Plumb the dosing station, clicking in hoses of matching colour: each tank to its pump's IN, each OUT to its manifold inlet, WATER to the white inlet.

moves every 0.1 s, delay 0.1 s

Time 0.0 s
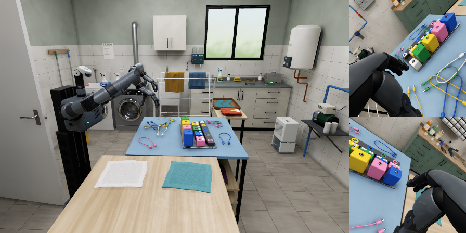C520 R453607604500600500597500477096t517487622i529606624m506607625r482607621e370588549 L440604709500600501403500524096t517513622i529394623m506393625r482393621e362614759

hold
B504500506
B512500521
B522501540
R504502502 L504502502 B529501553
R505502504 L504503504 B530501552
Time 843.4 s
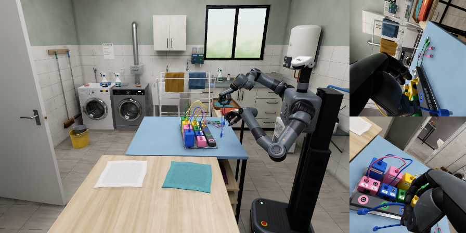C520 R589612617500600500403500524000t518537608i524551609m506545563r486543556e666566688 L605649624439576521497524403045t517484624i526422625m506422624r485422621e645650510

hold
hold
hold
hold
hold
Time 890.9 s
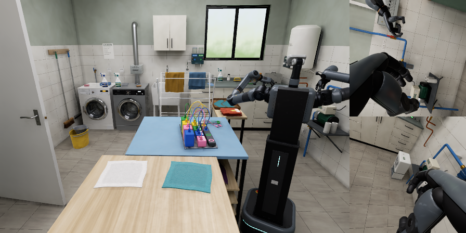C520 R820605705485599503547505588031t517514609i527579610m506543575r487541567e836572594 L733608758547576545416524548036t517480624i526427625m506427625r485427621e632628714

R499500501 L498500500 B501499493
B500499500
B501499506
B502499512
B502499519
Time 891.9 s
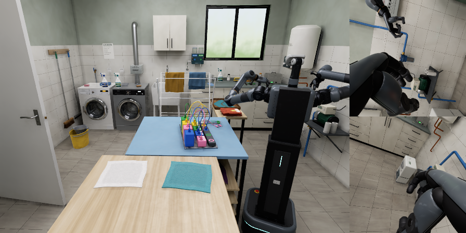C520 R813605716485599502540504592031t517514609i527579610m506543575r487541567e839572606 L721608761543576548412524541036t517480624i526427625m506427625r485427621e626628710

B508500554
B509500558
L499500501 B509500563
R499499500 B509500569
B510500573
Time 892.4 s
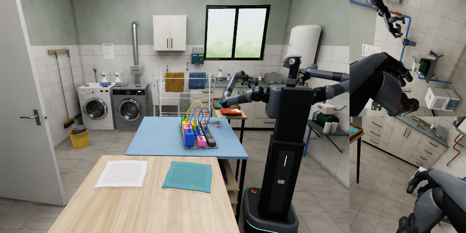C520 R791605740485599498519505598031t517514609i527579610m506543575r487541567e840572635 L692608764532576557405524521036t517480624i526427625m506427625r485427621e611628695

L499500499 B511500576
R499500500 B512500580
B512500584
L499500500 B512500587
B512500589
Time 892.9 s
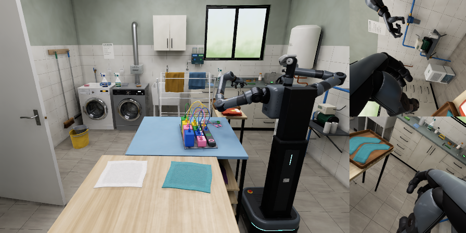C520 R755605763486599494491505599031t517514609i527579610m506543575r487541567e833572675 L654608758515576563403524494036t517480624i526427625m506427625r485427621e596628670

B513500590
B513500591
R500500500 B513500592
B513501593
B514501592
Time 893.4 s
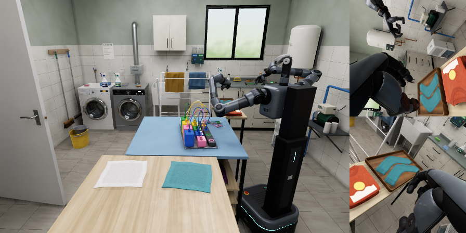C520 R710605775489599490460505592031t517514609i527579610m506543575r487541567e811572716 L615608739494576565410524464036t517480624i526427625m506427625r485427621e587628637

B514500591
B513500590
B512501589
B512500587
B512500583
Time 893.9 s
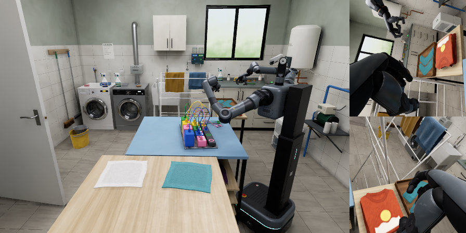C520 R667605774492599487436505577031t517514609i527579610m506543575r487541567e777572748 L586608712476576560424524439036t517480624i526427625m506427625r485427621e590628603

B512500580
B512500577
B511500573
B510500569
L501499500 B509500564
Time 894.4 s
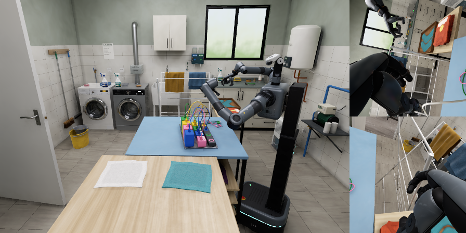C520 R624605759496599485416505554031t517514609i527579610m506543575r487541567e741572767 L566608676459576550446524420036t517480624i526427625m506427625r485427621e600628576

B509500558
B508500553
R501500501 B507500548
L501500501 B506500542
B506500535
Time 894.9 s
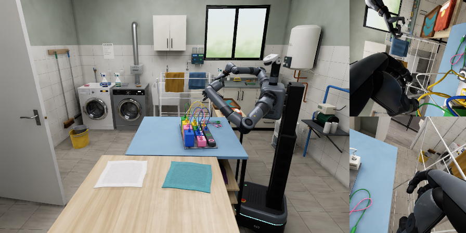C520 R600605743499599485407505537031t517514609i527579610m506543575r487541567e712572773 L559608650450576542462524411036t517480624i526427625m506427625r485427621e613628558

B505500528
R501500501 L500500501 B504500522
B502500516
R501500501 B502500509
L501499501
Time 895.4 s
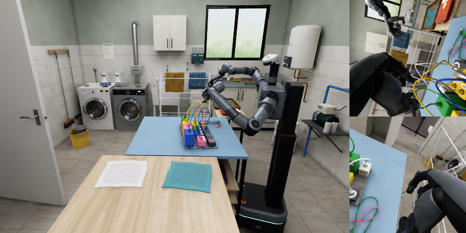C520 R590605734500599485404505528031t517514609i527579610m506543575r487541567e697572775 L557608638447576537471524408036t517480624i526427625m506427625r485427621e620628550

hold
L500500501
hold
hold
hold
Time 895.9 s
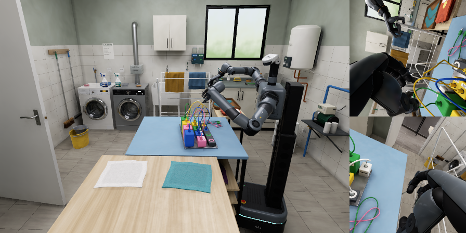C520 R590605735500599485404505528031t517514609i527579610m506543575r487541567e696572775 L557608639447576537471524407036t517480624i526427625m506427625r485427621e620628550

R498504499501497501500t500501500i500499500
R495509498503493502500t501503499i500496499m500500499r500500499
R491518497506487504500t500502499i500498499m500501500r500499500
R487524496508481506500t500502500i500498500m500500499
R485528495509478507500t500507498i499494498m500500497r500500498
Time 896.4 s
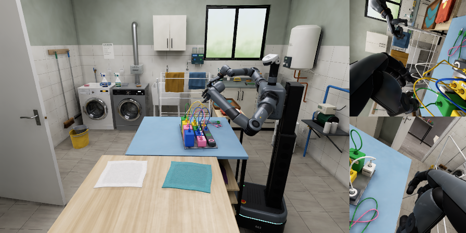C520 R587610734498600491401499514028t517516608i527576609m506544575r487540566e696573775 L557608639447576537471524408036t517480624i526427625m506427625r485427621e620628550

R484529495509477507500t500502499i500498499m500499500r500501500
R484530495510477507500t500505498i499495498m500500499r500500499 L500500499
R484531495510476508500t500499500i500500501m500500502r500500502
R483535494511474508500t500501500i500497500m500501500r500499500
R481538495512473509500t500499501i500499501m500500501r500500501
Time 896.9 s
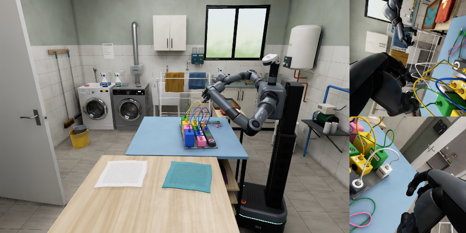C520 R579625732486599504405488473021t517521607i526572608m506543574r487540566e691579777 L557608638447576537471524408036t517480624i526427625m506427625r485427621e620628550

R479540495512472509500t500501500i500498500
R479540496511473509500t501505500i500495499m500500498r500501498e478514499
R480536497510476508500t500501500i500499500m500500501r500500501
R482532498509480507500t500503499i500497499m500500499r500500499
R484528499506485505500t499500500i500501501m500500502r500500501
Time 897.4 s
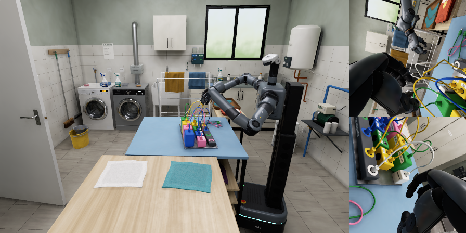C520 R566648729465593513435486425017t518523607i526568608m506544574r487540566e680587777 L557608638447576537471524407036t517480624i526427625m506427625r485427621e620628550

R485525500504490503500m500500501
R484526501503494502500t500500501r500500501
R482526502502496502500i500501500
R484522502
R487517502
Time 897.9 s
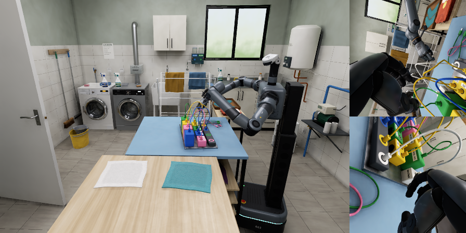C520 R557662729458590513448488415016t517524608i526569609m506544575r487540567e670595774 L557608638447576537471524407036t517480624i526427625m506427625r485427621e620628550

R493509502
hold
R501500500
hold
R501502499
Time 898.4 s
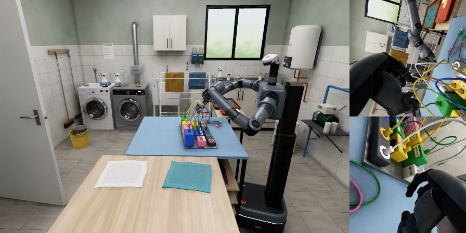C520 R554666729458590513448488415016t517524608i526569609m506544575r487540567e666598773 L557608638447576537471524408036t517480624i526427625m506427625r485427621e620628550

R506513497500498500500
R512525494500497500500
R514531493500497500500
R512531494500497500500e499510499
R508528497
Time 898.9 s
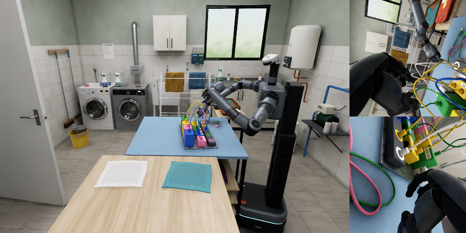C520 R559677727458590511452488413016t517524608i526569609m506544575r487540567e668602773 L557608638447576537471524408036t517480624i526427625m506427625r485427621e620628550

R503522499500499500500 L500500500
R501518500
R500513500
R500507500
hold
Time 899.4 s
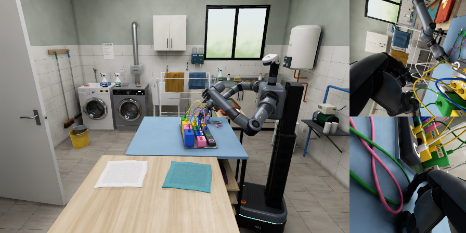C520 R560686726458590510453488413016t517524607i526569609m506544575r487540567e666606772 L557608638447576537471524408036t517480624i526427625m506427625r485427621e620628550

R500503500
Rt501499501
Rt501502501i500497500
Rt501504501i500495500
hold
Ri500495500
Rt501502500i500495500
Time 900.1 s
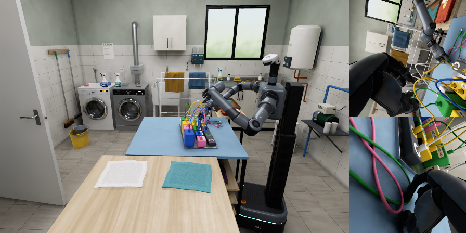C520 R561686726458590511453488413011t516527607i526565609m506544575r487540567e666607772 L557608638447576537471524408036t517480624i526427625m506427625r485427621e620628550

Rt501502500i500495500
Rt501503500i500495500
Rt501503500i500495500
Rt501503500i500496500
Rt500503500i499496500
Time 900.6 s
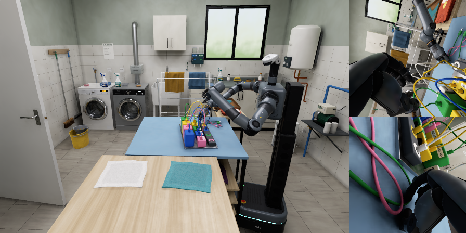C520 R560686726458590510453488413004t517530607i525558608m506544575r487540567e666607772 L557608638447576537471524408036t517480624i526427625m506427625r485427621e620628550

Rt500504501i499496501
Ri500496501
R501503502t500504500i499496501 L500500501
R501503502t500505500i499496500
Ri499496500
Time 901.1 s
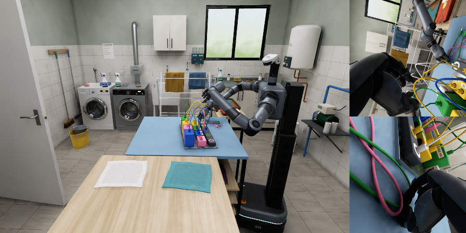C520 R560686726457590510453488412000t517535608i524552608m506544575r487540567e666607772 L557608638447576537471524408036t517480624i526427625m506427625r485427621e620628550

Rt501505499i500496499 L499500501
Rt501503499i500500501
Rt501506497i499495497m500500499r500500499
Rt502512493i499490493m500500497r500500497
Rt503516491i499486490
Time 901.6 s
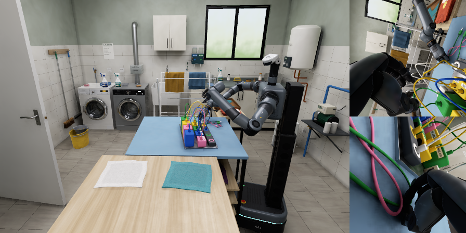C520 R560686726457590510453488413000t517537608i524551609m506544575r487540567e666606772 L557608638447576537471524408036t517480624i526427625m506427625r485427621e620628550

R501503502m500500497r500500497
R501499501m500500497r500500497
R501495502m500500497r500500497
R500494504500503500500m500500497r500500497 L500500500
R501495506500507500500t502513493i499489493m500500497r500500497
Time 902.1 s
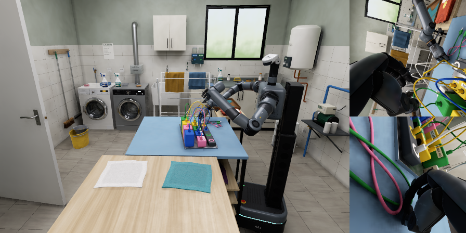C520 R561685727458590511452488413000t517537608i524550609m506544570r487541561e667606772 L557608639447576537471524408036t517480624i526427625m506427625r485427621e620628550

R502498509500513500500t501508495i499493495m500500497
R502498513500518500500m500500497r500501497
R503498517500520500500t502509495i500492495m500500497
R503496518500520501500t502511494i499491494
R503492516500518501500t502510495m500501498r500501499
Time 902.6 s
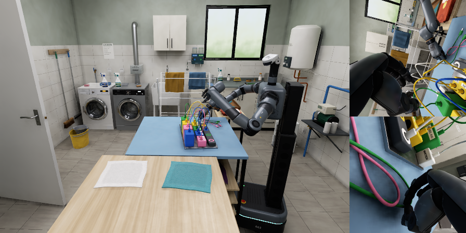C520 R562684734463590522429488430000t517537608i524550609m506544565r487541557e675616773 L557608639447576537471524408036t517480624i526427625m506427625r485427621e620628550

R504487513500515501500t502511494
R506479506501508500500t502509495i500493495r500501499
R508473501
R509467498500498500500
R509465497500497500500
